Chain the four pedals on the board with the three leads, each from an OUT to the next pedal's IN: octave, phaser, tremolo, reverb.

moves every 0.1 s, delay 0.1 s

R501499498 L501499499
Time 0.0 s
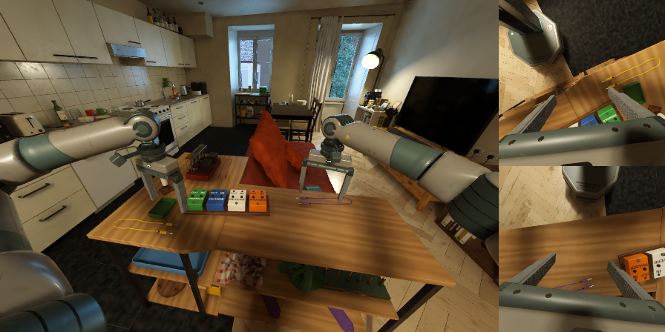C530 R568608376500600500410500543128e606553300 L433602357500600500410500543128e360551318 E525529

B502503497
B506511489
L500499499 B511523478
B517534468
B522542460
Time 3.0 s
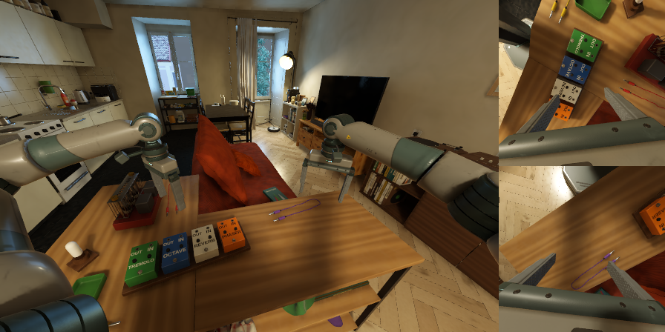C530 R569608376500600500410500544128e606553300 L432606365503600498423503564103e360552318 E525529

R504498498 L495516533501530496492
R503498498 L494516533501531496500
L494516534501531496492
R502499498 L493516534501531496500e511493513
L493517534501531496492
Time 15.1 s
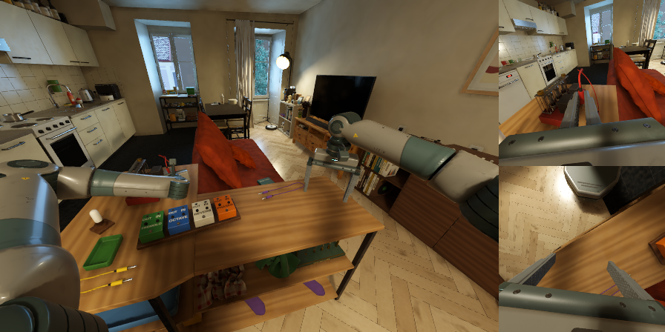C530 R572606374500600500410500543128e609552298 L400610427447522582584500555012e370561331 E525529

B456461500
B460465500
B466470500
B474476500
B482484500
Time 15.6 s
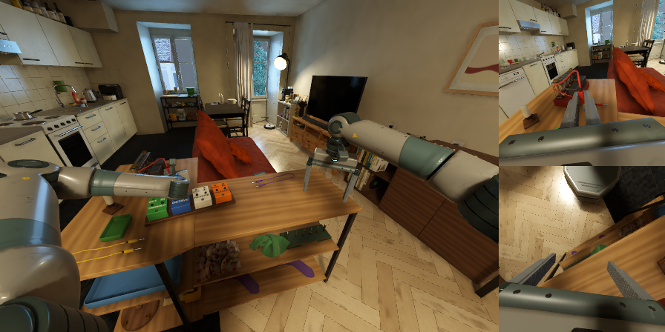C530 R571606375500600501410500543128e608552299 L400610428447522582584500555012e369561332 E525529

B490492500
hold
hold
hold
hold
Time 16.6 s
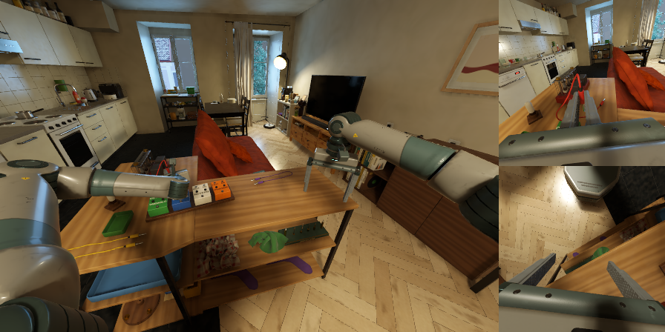C530 R572607374500600500410500543128e609552298 L400611427447522582584500555012e370561331 E525529

L501504503
Re497502502 L501514505e507509507
L501524506
L500534505
L500537504
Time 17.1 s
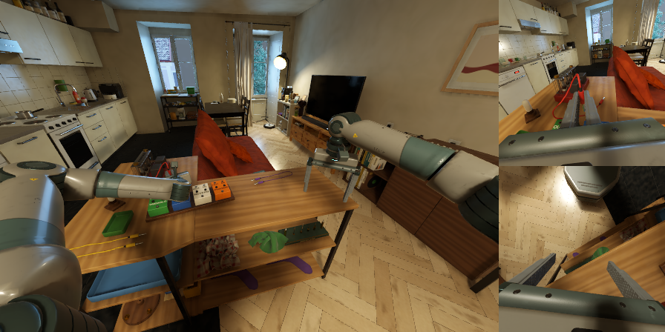C530 R572607374500600500410500543128e609552298 L400616429447522582584500555012e371563332 E525529

L499532502
R501498498 L500524501
L500514499
hold
hold
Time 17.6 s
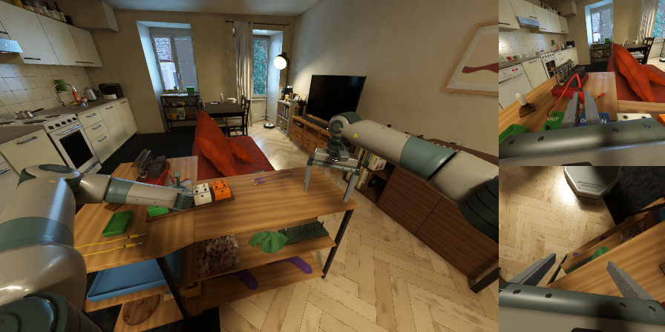C530 R572606374500600500410500543128e609552298 L400627430447522582584500555012e375567336 E525529

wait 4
L500498500
hold
hold
L501498499
hold
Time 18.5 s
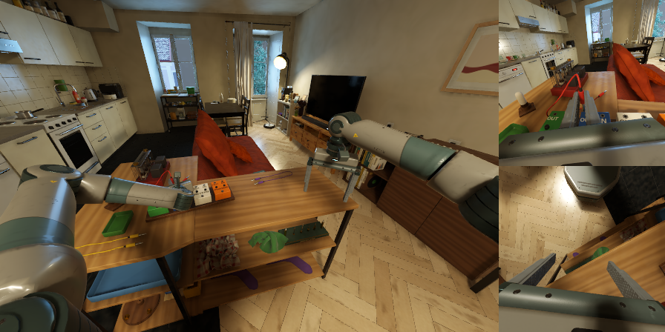C530 R572606374500600500410500543128e609552298 L400627430447522582584500555012e375567336 E525529

hold
L499501502
L498505505
L496510509
L496514510499500500500
L497516508
L498516504
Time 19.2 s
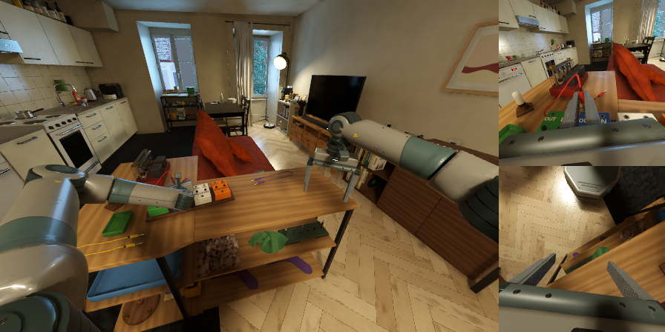C530 R572606374500600500410500543128e609552298 L399630433447522582584500555012e376568337 E525529

L500514501
L501512499
L501510499
L500507499
hold
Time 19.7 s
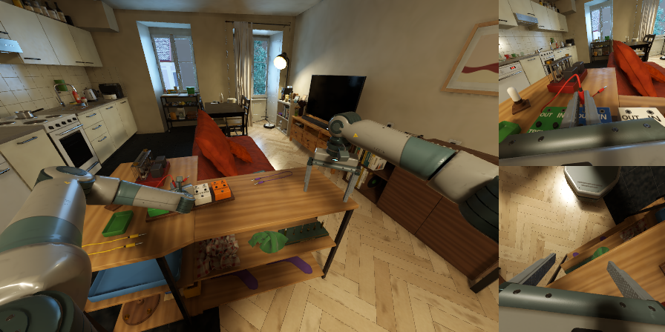C530 R572606374500600500410500543128e609552298 L399636434447523581584500555012e379570339 E525529

hold
hold
hold
hold
hold
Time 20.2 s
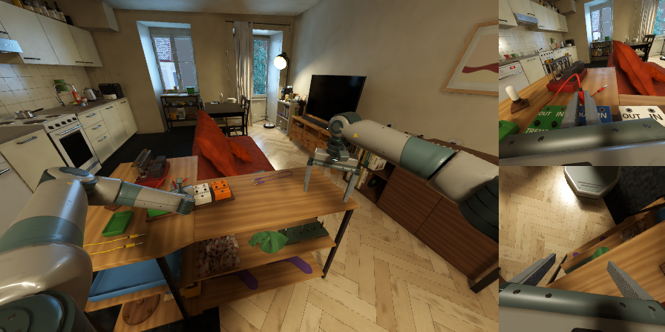C530 R572606374500600500410500543128e609552298 L399638435447523582584500554012e379571339 E525529

L501501497
L501504497e506500505
L501508497
L501512497
L501514498
L501518498
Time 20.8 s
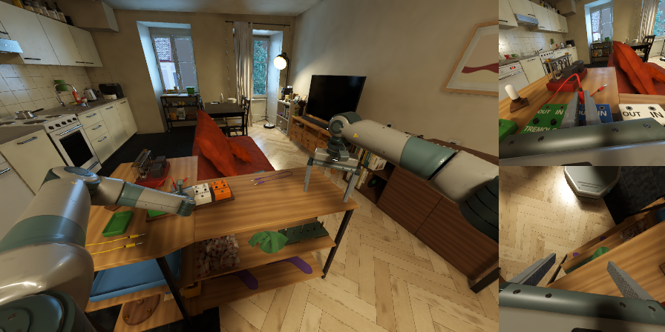C530 R572606374500600501410500543128e609552298 L398641435447522582584500555012e381572341 E525529

L501518497
L500521498
L500521498e505514502
L500516498e502512500
L500516498
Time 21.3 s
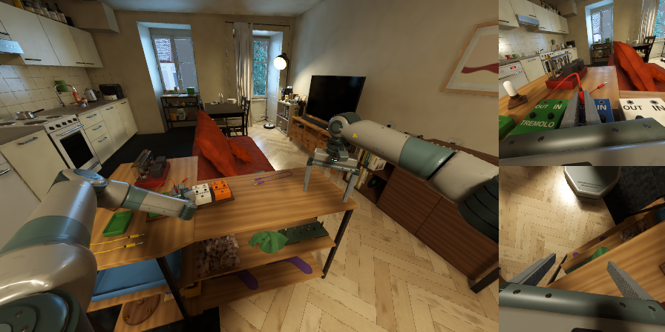C530 R571606375500600501410500543128e608552299 L398644436446520582584500555012e382575343 E525530

hold
hold
hold
hold
L500510498
L500505498
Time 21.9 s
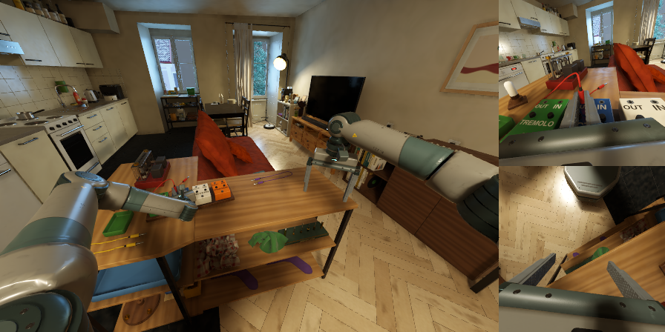C530 R572606375500600501410500543128e608552300 L398644436446519582583500555012e382576343 E525529

L500499497
L501495497
L501493497
L501493497
hold
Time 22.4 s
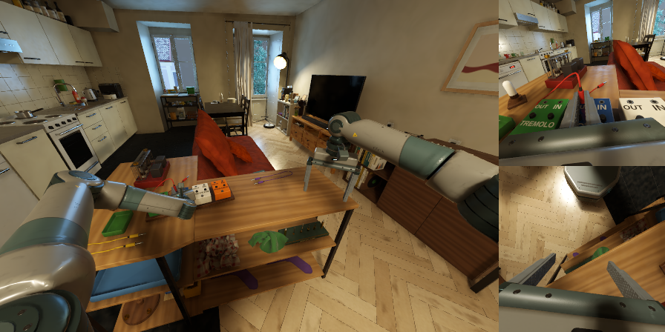C531 R572606374500600500410500543128e609552298 L399644434447523582584500554012e381574340 E525529

hold
hold
hold
L501495498501500500516
L501497498
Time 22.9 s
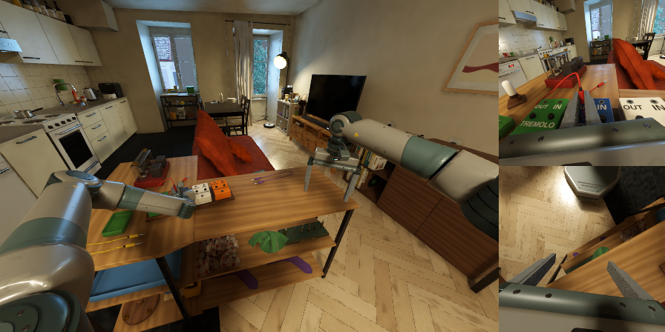C531 R572606374500600500410500543128e609552297 L399644434447523582584500554012e380574339 E525529

L501498498
hold
L502499497
L506496491
L511490482
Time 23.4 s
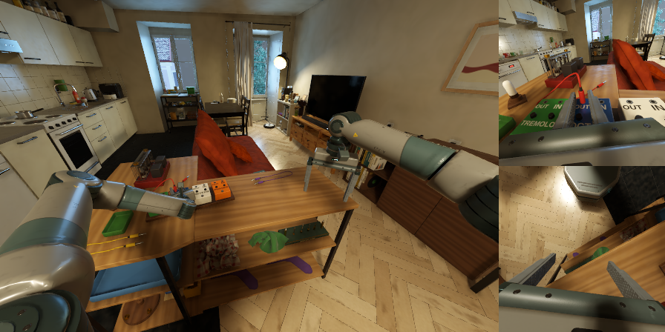C530 R572606374500600500410500543128e609552298 L399643434447523582584500554028e380575340 E525529

L516484474
L518474471
L517463472500499500504
L513449476
L509438480500499501503e484478488
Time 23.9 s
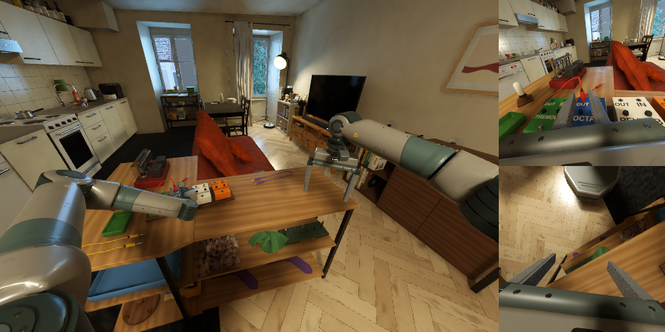C530 R572606374500600500410500543128e609552298 L405633424447523582584500555032e376571337 E525529

L507431484
L506432486
L504444488500500500500
L503458491
L502474494
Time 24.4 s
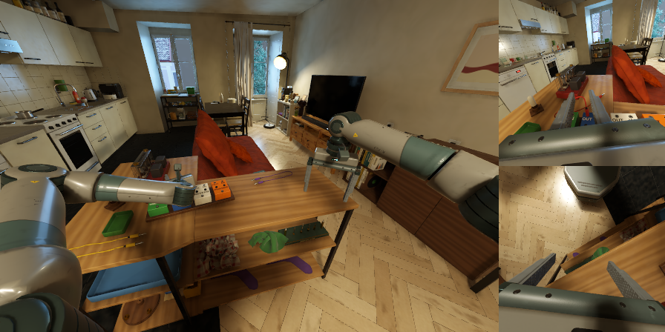C530 R572606374500600500410500543128e609552298 L407609419447523581584500555035e370564331 E525529

hold
hold
hold
hold
B501501500
B505507501
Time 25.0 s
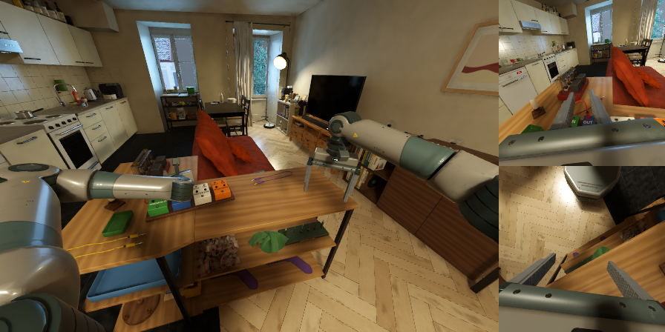C530 R572606374500600500410500543128e609552298 L408606419447523581584500555035e370564331 E525529

B512519503
B521531506
B527541508
B530546509
B530546508
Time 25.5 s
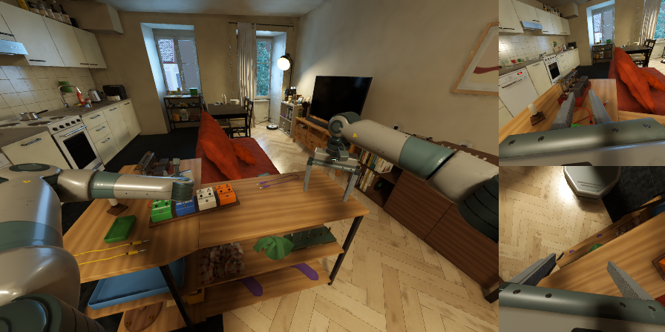C530 R571606375500600501410499543128e608552299 L407606419447523581584500555035e369564332 E525529

B528541507
B522533506
B514521504
hold
hold
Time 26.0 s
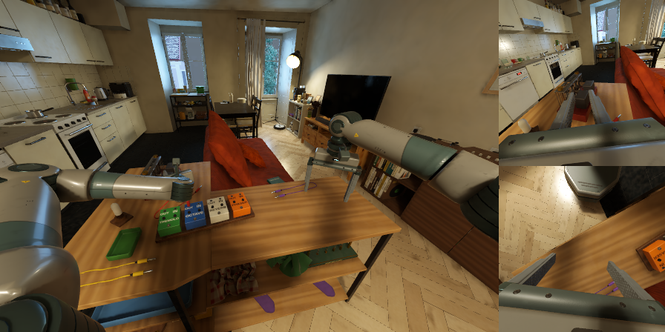C531 R572606373500600500410500544128e610552296 L408607418447524581584500555035e371563329 E525530

L502496496501500500506 B500500500
R500499498 L500500500501498497500
R497501502 L497507505500495493513
L498509506501491488500
R501498496 L501507504503487483514
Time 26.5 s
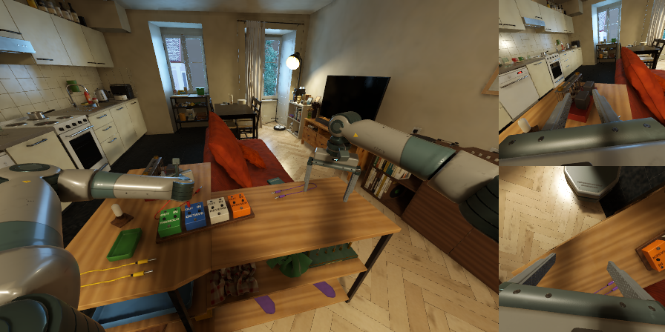C530 R572606374500600500410500543128e609552298 L407607419446524581583498556054e370564332 E525529

L502507503504484479500
R502497494 L501509504504482476514
R500497496 L501512506503481475500
R499497496 L501513506503481475511
R499498496501499500500 L502513506504481475500
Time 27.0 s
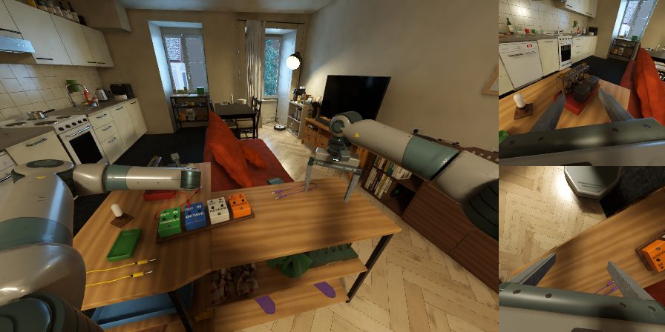C530 R572606373500600501410500543128e610552297 L407612422438539568562472573093e376564338 E525529

R500498496 L503513506504481474497
L504513507504481474500
R501498497500500501500 L505514508504481474492
L505515510504481474500
L505516511503481474493
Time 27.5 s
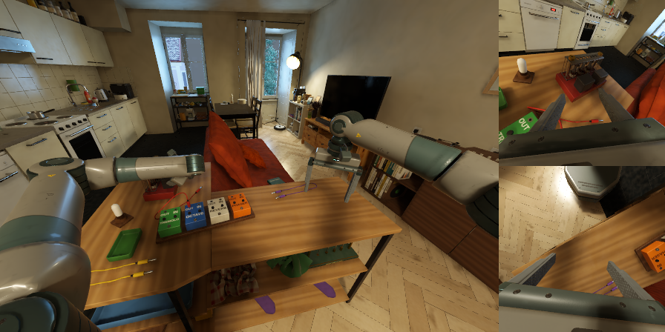C530 R572605373500600501410499543128e611552297 L408617425439556555532453582082e380564340 E525529

L505516511503481474500e507499506
L506515511504482474492
L506514511504482474500
L506514511504481474492
L506515512504481474500
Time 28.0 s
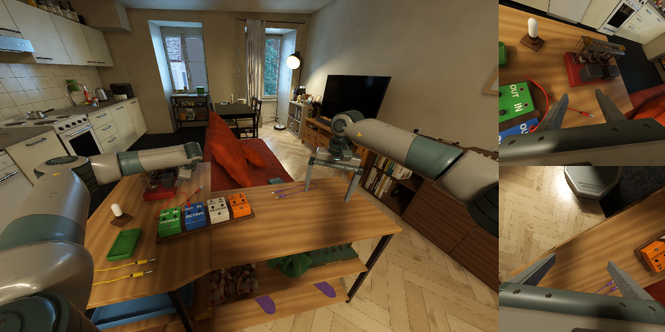C530 R572605372499600501410499543128e611551297 L410623429449574544491445583067e382564342 E525530

L507515512504481474492
L507514512504482474500
L508514512504482474493
L507513513504481474500
L508513513504481474493
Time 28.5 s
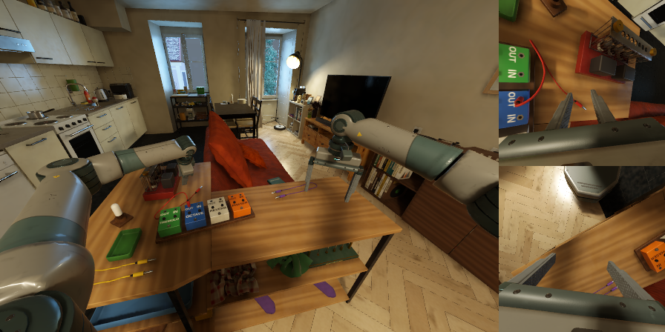C530 R572605372499600501410499543128e611551296 L413630435468588536452452573044e382566342 E525529

L508514514504481474500
L509516516504482474500
L511522520504482475500
L514527524504482475500
L516532527504482475500
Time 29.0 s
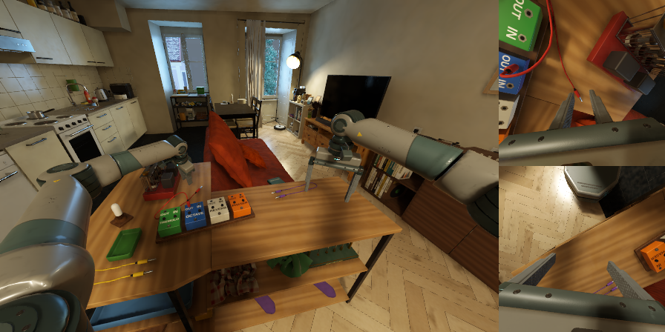C530 R572605372499600501410499543128e611551297 L417638442494593535419475552037e383571342 E525529

L516533527504483476500
L514528523503486481500
L510521517503489486500
L507512510
hold
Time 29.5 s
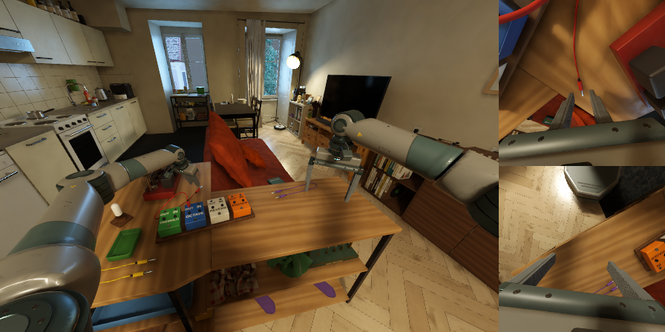C530 R572605372499600501410499543128e611551296 L422650452512591539406498534037e387578344 E525529

L502501500501499498500
hold
hold
L500498499
hold
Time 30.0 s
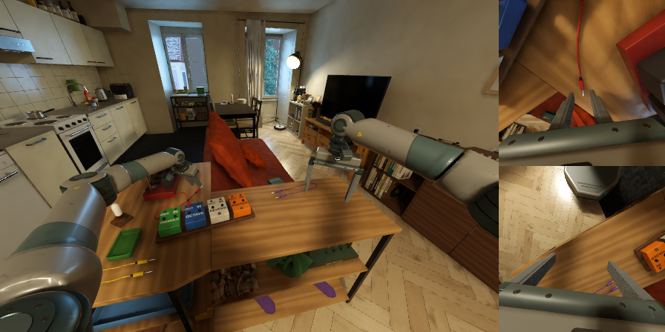C530 R572605372499600501410499543128e611551296 L423651452514590540405500532037e387578344 E525529

L500499499
L500503499e506501504
L500510499500501500500e508503506
L500519500
L500525500
L501526499500501500500
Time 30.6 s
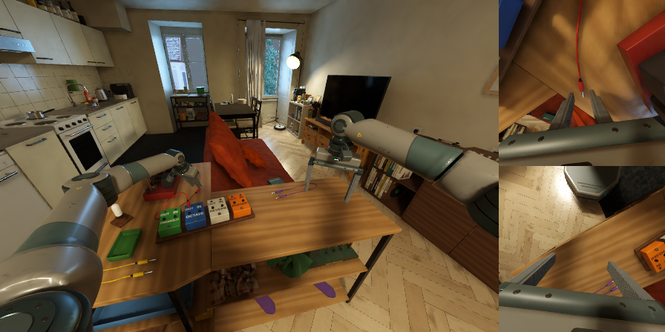C530 R572605372499600501410499543128e611552297 L422654453514591540406500533037e388579345 E525529

L501522499
L500515499
L500509499
hold
L501501498
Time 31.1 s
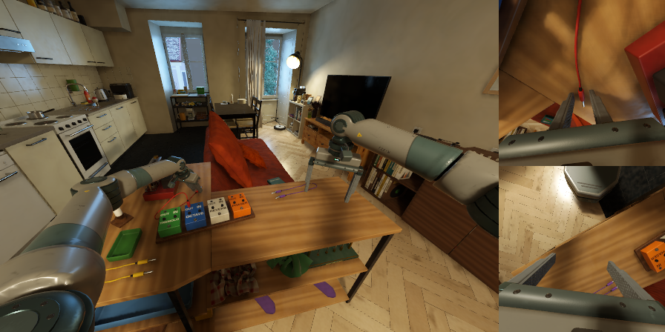C530 R572605372499600501410499543128e611552296 L422663453514591540406500534037e390583345 E525529

hold
L501499498500500500463
hold
hold
hold
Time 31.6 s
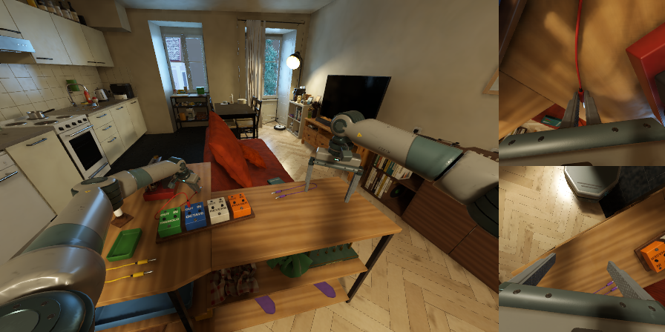C530 R572605372499600501410499543128e611552297 L422663453514591540406500534012e390583345 E525529

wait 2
L500492498
R500499498 L499484498
R499498498 L497468497
R498497497 L496455496500500501500
R498497497501499500500 L498450494501502503500
R498498497 L505453493501505506500
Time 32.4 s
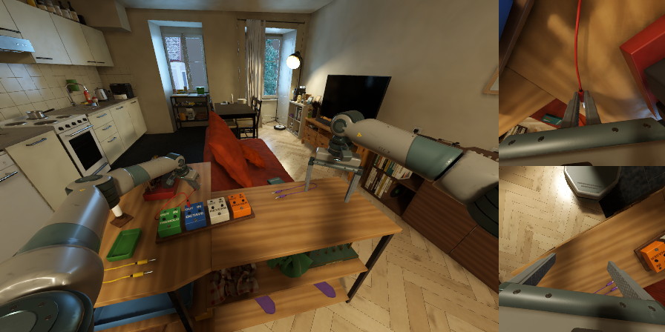C530 R571605372499600501410499543128e611551296 L421656452514591540406500534012e388580344 E525529

L514463492502511512500
R500499498 L523473492502516517500e509486508
L530481492503520521500
L533485492503522522500
L534486491503523523500
